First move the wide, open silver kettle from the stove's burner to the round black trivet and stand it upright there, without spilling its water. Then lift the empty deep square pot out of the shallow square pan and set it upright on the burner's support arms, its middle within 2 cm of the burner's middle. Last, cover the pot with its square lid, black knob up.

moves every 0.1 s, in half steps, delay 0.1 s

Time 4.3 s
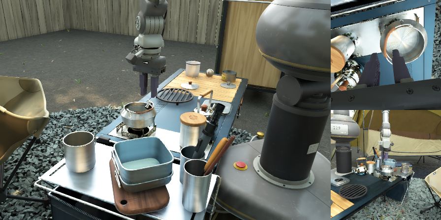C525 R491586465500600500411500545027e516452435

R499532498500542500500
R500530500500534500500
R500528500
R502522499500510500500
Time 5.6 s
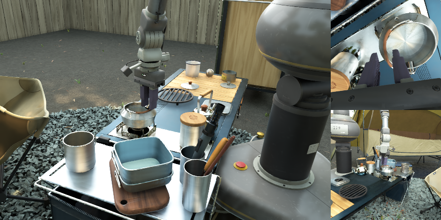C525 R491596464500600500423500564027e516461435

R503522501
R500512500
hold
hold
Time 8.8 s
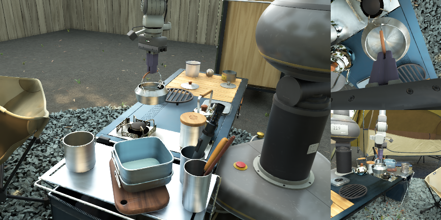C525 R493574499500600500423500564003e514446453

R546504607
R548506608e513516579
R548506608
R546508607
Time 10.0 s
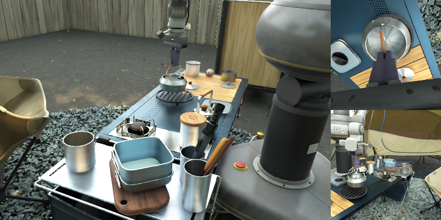C525 R516583552501600500423501564003e527462495

R504524509
hold
hold
hold
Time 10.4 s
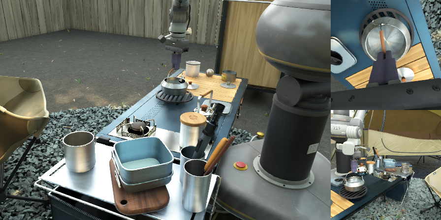C525 R517587553500600500423500564003e528466497

R499506498
R499516498
R500522500
R502518499
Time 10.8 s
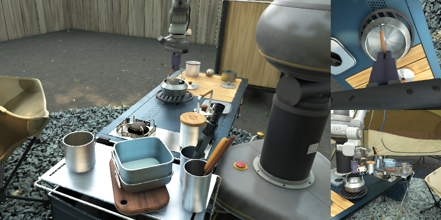C525 R516588553500600500423500564003e528467497

R500510500
hold
hold
hold
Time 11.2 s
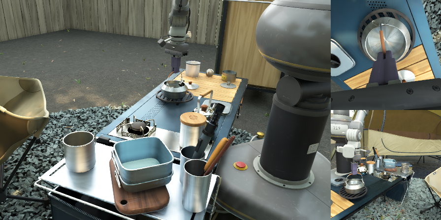C525 R516590553500600500423500564003e529469497

R500496500
hold
hold
hold
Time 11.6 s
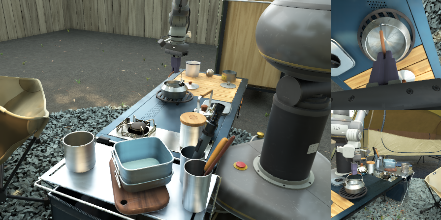C525 R516590553500600500423500564003e529469497

R500500500500500500525
hold
hold
hold
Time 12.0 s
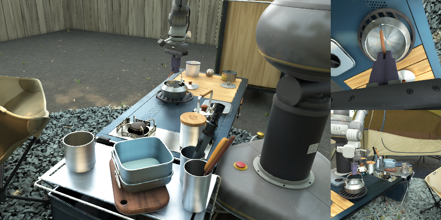C525 R516590553500600500423500564003e529469497

hold
hold
R500494500
R502484499
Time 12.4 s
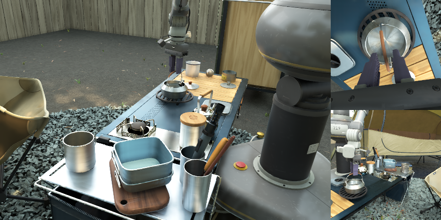C525 R516590553500600500423500564028e529469497

R501468491500502500500
R496450474500506500500
R487442447500508500500
R482450412500510500500
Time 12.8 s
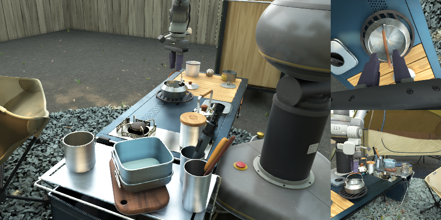C525 R516584549500600500425500566028e526461494

R475466385500512500500
R473476371500512500500
R471482365499512498500e464452407
R472488362499512498500e468464405
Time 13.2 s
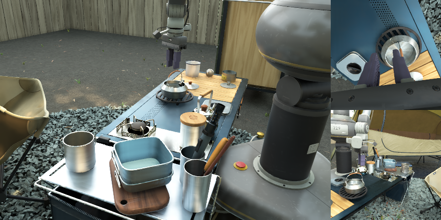C525 R511579530499600501430499571028e520450482

R472494362497512499500e472474405
R472498362498512501500
R473502364500512500500
R472506362499512498500
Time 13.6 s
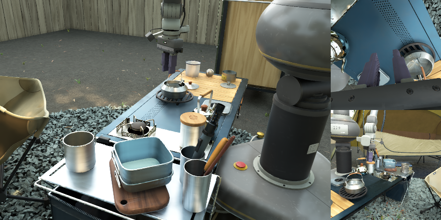C525 R506578507500600501435499576028e516445466

R473508364499512498500
R473510364497512499500e494496401
R471510365498512501500
R471512365500512500500
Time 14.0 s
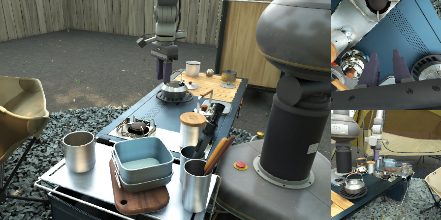C525 R502579487500600500440500580028e515444454

R471512365500512500500
R471514365500512500500
R473516364500512500500
R473518364500512500500e524520389
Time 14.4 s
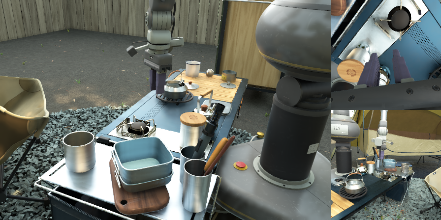C525 R497582461500600501447500585028e516446433

R471518365498512501500e530526388
R471518365498512501500
R472518367498512501500
R472518367500512500500
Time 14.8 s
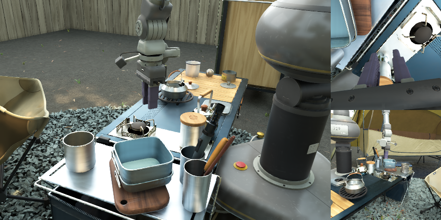C525 R493585441500600500452500588028e520450418

R474524372500512500500
R477532384500512500500
R480538409498510501500
R488540444498508501500
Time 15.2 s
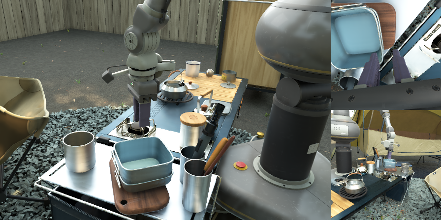C525 R488590419501600500459500591028e529460401

R495534476
R500522494
hold
hold
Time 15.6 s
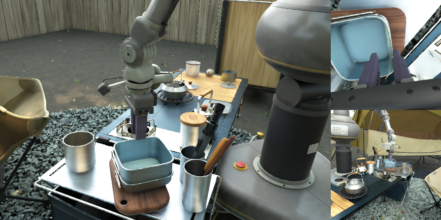C525 R487595416501600500460500592028e530464400

hold
R498508505
R497520508500502500500
R496538510
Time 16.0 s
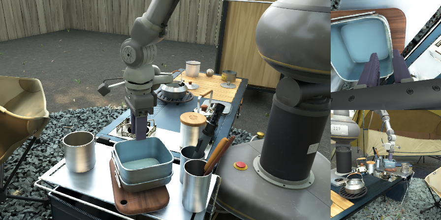C525 R487596416500600500461500592028e530466401

R497550510
R499548507501502502500
R499538503
R500522500
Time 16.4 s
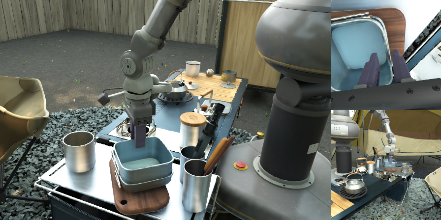C525 R487604417500600500462500592028e530473403

hold
hold
R500500500500500500472
hold
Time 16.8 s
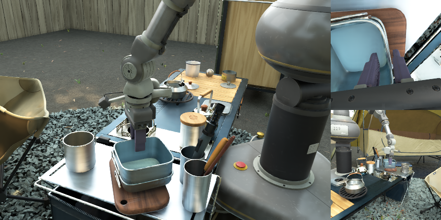C525 R487605417500600500462500592028e530475404

hold
hold
hold
hold
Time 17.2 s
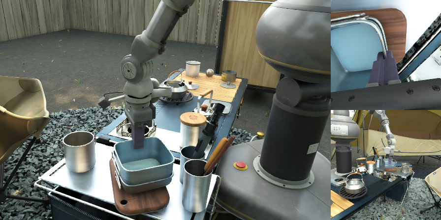C525 R487605417500600500462500592003e530475404

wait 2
R500496500
R500492500
R500488500
R500486500
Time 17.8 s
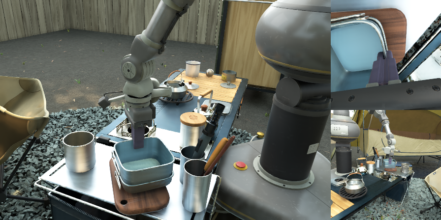C525 R487605417500600500462500592003e530474404

R500488500
hold
hold
R500496500
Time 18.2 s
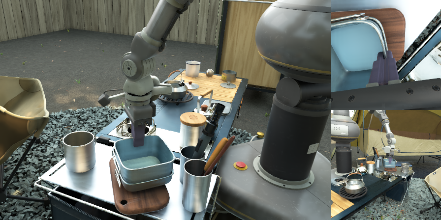C525 R487603417500600501462499592003e530473403

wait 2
R499496498497500499500
R499496498500500500500
R499494498503500503500
R499492498506500504500
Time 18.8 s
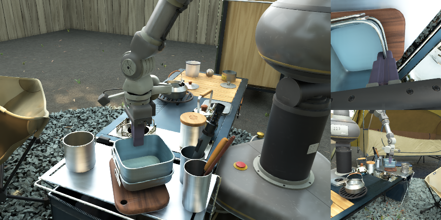C525 R486603417500600501462499592003e530472402

R500494500
R500496500500500500500
R501502502494500496500
R500504500490500496500
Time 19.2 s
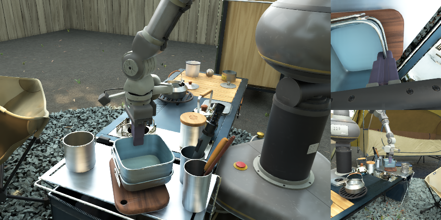C525 R486602417499600503462497592003e531472401

R501506502487500495500
R500504500488500496500
hold
R500498500498500501500
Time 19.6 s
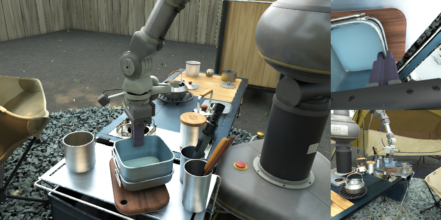C525 R486603417501600497462503592003e528472406

R499494498505500502500
R500492500508500503500
R501490497510500504500
R500492500508500503500
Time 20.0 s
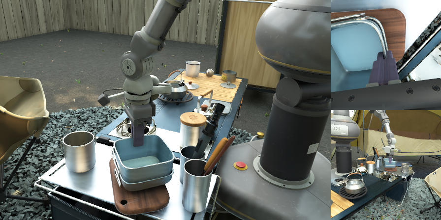C525 R486603417500600501462499592003e530472403

R499494498505500502500
R500498500500500500500
R500500500495500498500
R500502500490500496500
